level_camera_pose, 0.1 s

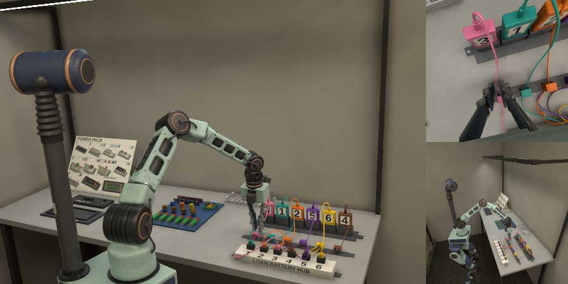R 132 755 1523, 5 99 12, 89 1 -46, 15. Base. Camera 1644, -2 26 97, 100 6 0
R533689631505599512589501454015 B500500500

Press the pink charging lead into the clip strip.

R533687631
